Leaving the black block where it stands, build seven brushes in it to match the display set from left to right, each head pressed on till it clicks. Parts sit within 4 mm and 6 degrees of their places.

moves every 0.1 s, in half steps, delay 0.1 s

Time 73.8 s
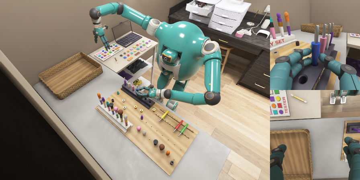C550 R429658502500600500575500434126t500425646i512574647m488574647e463616567 L499718432404513523524500597015t500517645i512484647m488486647e610674382

hold
L507496499
L533482492502502499500
L558472481505502493500t500499500i500502500m500501500
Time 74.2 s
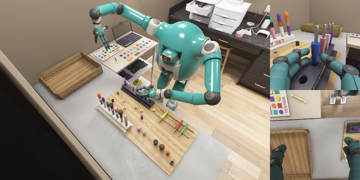C550 R429658502500600500575500434126t500425646i512574647m488574647e463616567 L499717432404513523524500597023t500520645i512480647m488480647e610674382

L565472462512504484500t500493498i500506498m500505498
L563478445517504474500t500499500i500501500m500501500e574430481
L559488437518502469500t500493498i500506498m500506499e572430488
L559498437516500467500t500502501i500499501m500499501e571444496
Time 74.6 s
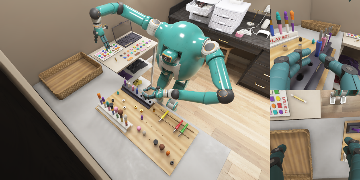C550 R429658502500600500575500434126t500425646i512574647m488574647e463616567 L513712424406523527525490596017t500517645i512483646m488483646e625662378

L559502437515498466500e569454503
L559502437511496464500i500497501
L555500438508494464500
L552502444508492464500e531448505
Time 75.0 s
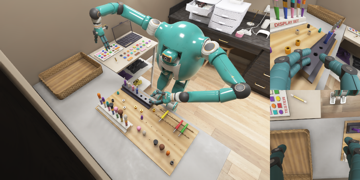C550 R429658502500600500575500434126t500425646i512574647m488574647e463616568 L526712410415543529519474595019t500518645i512483647m488482646e640651378

L549502446508492464500e515438502
R500500500 L546502449505492463500e508444503
L544502450505490463500
L543502452505486463500
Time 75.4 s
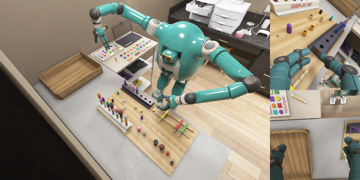C550 R429658502500600500575500434126t500425646i512574647m488574647e463616568 L537713398428564527504466594020t500519645i512482647m488482647e645640379

L543502455504486465500
L540502454504486465500
L540502457502484466500
L538502459501484467500
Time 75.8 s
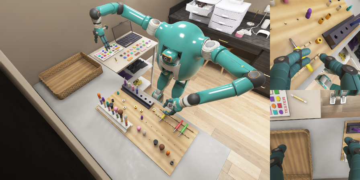C550 R429658502500600500575500434126t500425646i512574647m488574647e463616568 L547714388445580523485464592020t500519645i512482647m488482647e646633380

L537502460499482466500
L534502460499482466500
L534502460498482467500
L534502462498480467500e476480497
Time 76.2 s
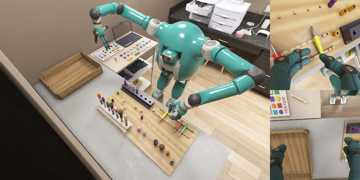C550 R429658502500600500575500434126t500425646i512574647m488574647e463616568 L556715378464592516464470588020t500519645i512482647m488482647e643629380

L534502462495480467500e472486495
L532502464494480468500e475490496
L533506465494480468500
L532504464494480468500
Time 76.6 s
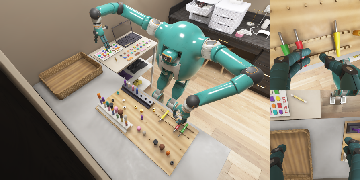C550 R429658502500600500575500434126t500425646i512574647m488574647e463616567 L564716370485598510445484582020t500519645i512482647m488482647e638626379

L531504465494478468500
L529506466493478471500
L528512468493482474500
L524516473494486478500
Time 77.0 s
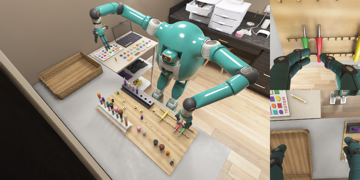C550 R429658502500600500575500434126t500425646i512574647m488574647e463616568 L571717362507600505430502571020t500519645i512482647m488482647e632626378

L514510485495492488500
L505504496
hold
hold
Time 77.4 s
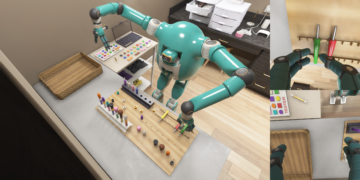C550 R429658502500600500575500434126t500425646i512574647m488574647e463616568 L575719358517599502426511566020t500519645i512482647m488482647e628627377

hold
L500504500
L501520502
L501538502502500499500
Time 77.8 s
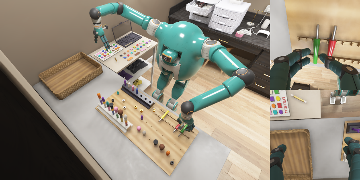C550 R429658502500600500575500434126t500425646i512574647m488574647e463616568 L575720358517599502426511566020t500519645i512482647m488482647e628627377

L500540500
L500532500t500496500i500505500m500504500
L500518500t500495500m500505500
Lt500495500i500506500m500505500
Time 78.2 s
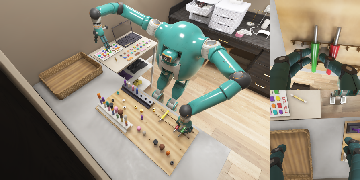C550 R429658502500600500575500434126t500425646i512574647m488574647e463616568 L575728358518598503426511566016t500517645i512483647m488484647e626631376

Lt500495500i500500499m500505500
Lt500499500i500503499m500501500
Lt500491496i500509496m500506497
Lt500484492i500516494m500513494
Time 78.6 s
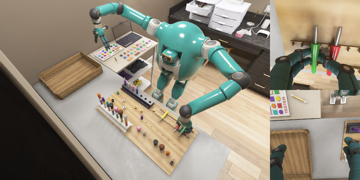C550 R429658502500600500575500434126t500425646i512574647m488574647e463616568 L575728358517598503426511566013t500515646i512484647m488486647e626632376

L498496501t500479489i500519492m500516492
L495474504502502506500
L491452508503506513500m500515494e528470507
L485454516507510520500i500518493
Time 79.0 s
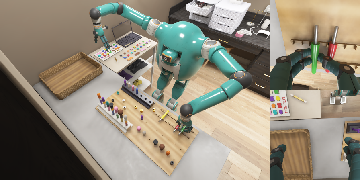C550 R429658502500600500575500434126t500425646i512574647m488574647e463616567 L574724359514599503426508567009t500513645i512486647m488487646e627631377

L479466524511514528500
L476478527512516532500
L474482528511518533500
L471484531509518532500
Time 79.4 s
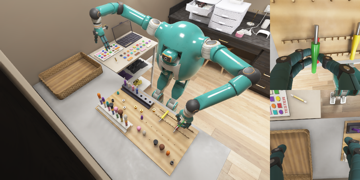C550 R429658502500600500575500434126t500425646i512574647m488574647e463616568 L569717364494599510435488575009t500513645i512486647m488487646e636627378

L467486532509518532500
L467488535508518533500
L467490535505518533500
L465490536503518534500
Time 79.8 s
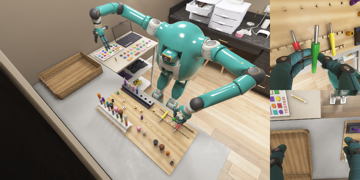C550 R429658502500600500575500434126t500425646i512574647m488574647e463616568 L561714372472594518451470582009t500513645i512486647m488487646e643628380

L464492537503518534500
L462492539502518533500
L461492540499518533500e508510501
L459492541496516535500e506510500
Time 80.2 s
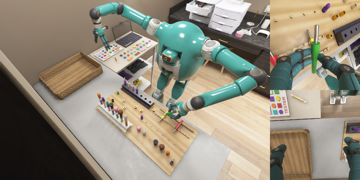C550 R429658502500600500575500434126t500425646i512574647m488574647e463616568 L553711380452584525473459587009t500513645i512486647m488487646e647631381

L456492544495514537500
L455490545494514535500
L454492548492514534500
L453492549491512535500
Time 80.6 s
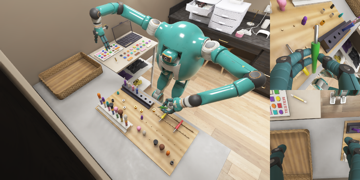C550 R429658502500600500575500434126t500425646i512574647m488574647e463616568 L544710389437572528492458590009t500513645i512486647m488487646e647634380

L451492551491510535500
L450490552491508535500
L446490553489506536500
L444492555489506536500
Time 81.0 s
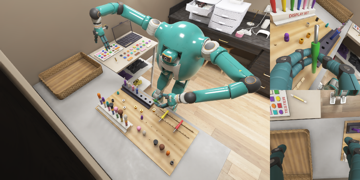C550 R429658502500600500575500434126t500425646i512574647m488574647e463616568 L531707402420553528511466594009t500513645i512486647m488487646e645642379

L444490557488506537500
L445490556486504536500e450532491
L445494556485504534500e441534493
L445496556484502533500e438544496
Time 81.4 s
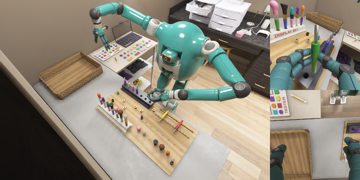C550 R429658502500600500575500434126t500425646i512574647m488574647e463616568 L519704414410533528522480596009t500513645i512486647m488487646e636650377

L448504553482500531500e439554500
L459516541484498527500e447556507
L471524528486496520500
L486518515
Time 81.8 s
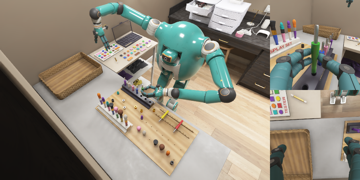C550 R429658502500600500575500434126t500425646i512574647m488574647e463616568 L508706424404515525525498597009t500513645i512486647m488487646e623661377

L497506505497500503500
hold
hold
L497508497
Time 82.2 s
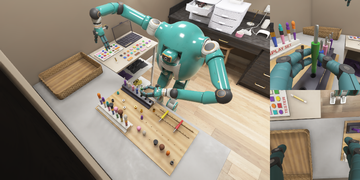C550 R429658502500600500575500434126t500425646i512574647m488574647e463616568 L507707426404513524524501597009t500513645i512486647m488487646e621665378

L496516495500500497500
L499520498
L500520500
L500526500
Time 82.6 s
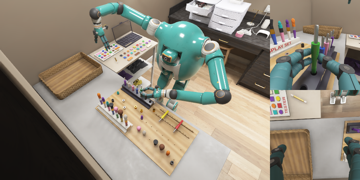C550 R429658502500600500575500434126t500425646i512574647m488574647e463616568 L507711425404514524524501597009t500513645i512486647m488487646e620666379

L500532500
L500530500
L500520500t500485493i500513495m500512495
L500510500t500495498i500505499m500504499
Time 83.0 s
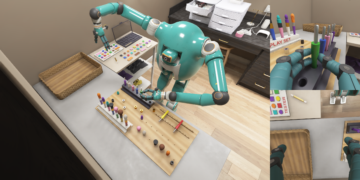C550 R429658502500600500575500434126t500425646i512574647m488574647e463616568 L507717425404514524524501597009t500513645i512486647m488487646e620671380

L500504500t500501500i500499500m500499500
Lt500502500i500498500m500498500
Lt500503500i500497500m500497500
Lt500503500i500496500m500496500
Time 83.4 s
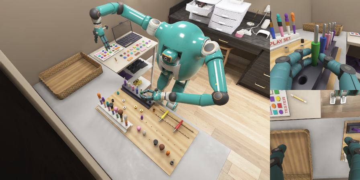C550 R429658502500600500575500434126t500425646i512574647m488574647e463616568 L507718425404514524524501597013t500515645i512484647m488486646e620672381

L500500500t500505500m500495500
hold
L506498498i500499499
L530486492500500497500
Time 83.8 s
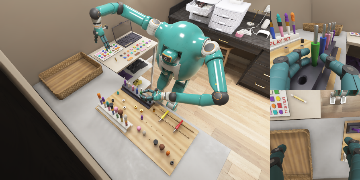C550 R429658502500600500575500434126t500425646i512574647m488574647e463616568 L507718425404514524524501597023t500521645i512480647m488481646e620672381

L549476486503502492500
L544472483511506482500
L530474479513508472500t500499500
L523484475513506467500t500494498i500504499m500504499
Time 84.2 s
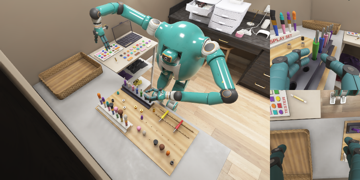C550 R429658502500600500575500434126t500425646i512574647m488574647e463616568 L516713422406522527526493596024t500521645i512480646m488480646e628664378

L523492469515504466500t500499500i500500501m500501500
L525496468515502466500t500492497i500506498m500506498
L525496465515500466500t500501500i500499500m500499500
L525498465514500464500t500502501i500500501m500499501
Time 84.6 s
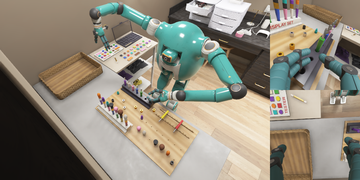C550 R429658502500600500575500434126t500425646i512574647m488574647e463616568 L521712415416542533525476594015t500516644i512483646m488484645e633652377

L523498466512500465500i500498501
L522498467511500464500
L523498466509498462500
L522498467508496464500
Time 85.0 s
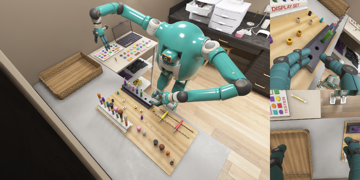C550 R429658502500600500575500434126t500425646i512574647m488574647e463616568 L527712408430561537515462591020t500519645i512482646m488481647e634644377

L520500472506496465500
L519500473505496463500
L517500474504494462500
L517500474501492462500
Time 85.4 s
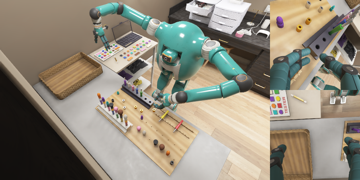C550 R429658502500600500575500434126t500425646i512574647m488574647e463616568 L532712402447576538501455589020t500519645i512482646m488481647e631636376

L516502475497490463500
L514502477495490464500
L516500478495488464500
L514500480494486466500
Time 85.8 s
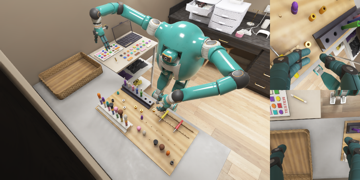C550 R429658502500600500575500434126t500425646i512574647m488574647e463616568 L536712396468588534481459589020t500519645i512482646m488482647e623630376

L513502481491484468500
L514504482489480470500
L514502482489478472500
L514502482489478472500
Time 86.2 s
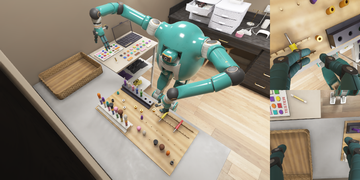C550 R429658502500600500575500434126t500425646i512574647m488574647e463616568 L539713392486596524460472587020t500519645i512482646m488482647e615625377

L513504481486478472500
L511506482486476475500
L512506484485476476500
L511508485483476478500
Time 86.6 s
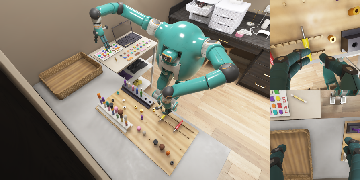C550 R429658502500600500575500434126t500425646i512574647m488574647e463616568 L542714388502599514441490580020t500519645i512482646m488482647e608621379

L509512486484476479500e460488512
L508520491484476482500
L506524495487480485500
L502514499493490492500
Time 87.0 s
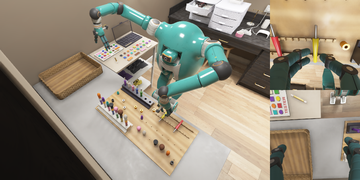C550 R429658502500600500575500434126t500425646i512574647m488574647e463616567 L545718385515599503427509568020t500519645i512482646m488482647e600619381

hold
L500500500
hold
L500506500
L500524503
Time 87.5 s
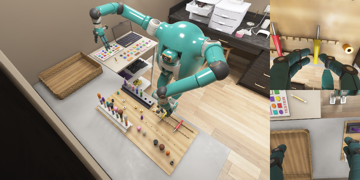C550 R429658502500600500575500434126t500425646i512574647m488574647e463616568 L545719385517599502426511566020t500519645i512482646m488482647e597620382

L501540504
L503540503
L501530502t500495500i500505500m500505500
L500516500
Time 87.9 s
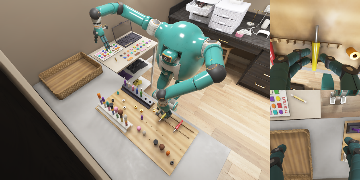C550 R429658502500600500575500434126t500425646i512574647m488574647e463616568 L545727385517599502426511566020t500519645i512482646m488482647e595624382

L500506500t500495500i500505500m500506500
Lt500500501i500499500m500506500
Lt500499499i500502499m500501499
Lt500490496i500508497m500507497
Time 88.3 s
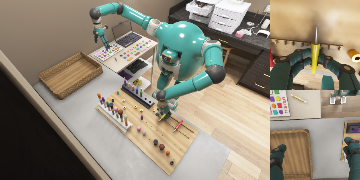C550 R429658502500600500575500434126t500425646i512574647m488574647e463616568 L545728385517599502426511566013t500516646i512484647m488486648e595625381

Lt500482492i500514495m500512494
Lt500479490i500517493m500516493
Li500517493m500516493
L498486501503502503500
L498464501505504506500i500517493m500516493
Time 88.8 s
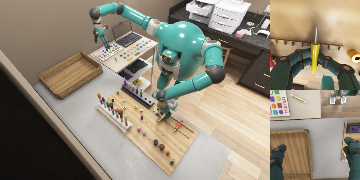C550 R429658502500600500575500434126t500425646i512574647m488574647e463616568 L545728385517599502426511566010t500513645i512485646m488487646e595625381

L497458503512506514500
L495470507518508521500
L494482508520510525500
L492484509519512528500
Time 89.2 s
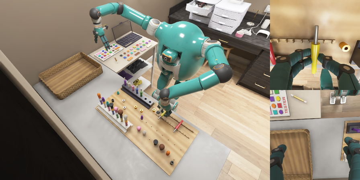C550 R429658502500600500575500434126t500425646i512574647m488574647e463616568 L544721386507599510428498570010t500513645i512485646m488487646e603623380

L491484511518512529500e556508491
L492486512516514531500e550510493
L489488512513514533500
L489488515511512533500
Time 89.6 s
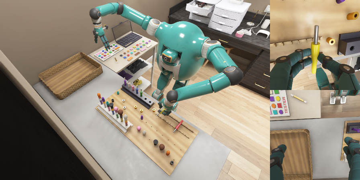C550 R429658502500600500575500434126t500425646i512574647m488574647e463616568 L542717389487596524439473575010t500513645i512485646m488487646e615625377

L488488516508512533500
L488488516508514533500
L485490516505514533500
L483490517501512534500
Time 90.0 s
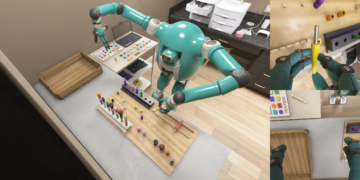C550 R429658502500600500575500434126t500425646i512574647m488574647e463616568 L539714393466588532456455578010t500513645i512485646m488487646e625629377

L485490519499512535500
L486490520496510535500
L483490520495510534500
L482490521492510534500
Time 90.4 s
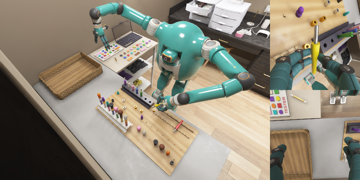C550 R429658502500600500575500434126t500425646i512574647m488574647e463616568 L535712397448577536477447581010t500513645i512485646m488487646e633634377

L480492523491508535500
L480492523488508535500
L481492524487506533500
L480490526487506533500
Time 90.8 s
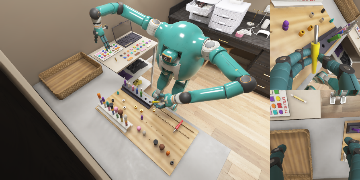C550 R429658502500600500575500434126t500425646i512574647m488574647e463616568 L530709401432564534496450586010t500513645i512485646m488487646e637639377

L478490527487504533500
L477492528487502533500
L476492527484500533500
L477494525482502531500
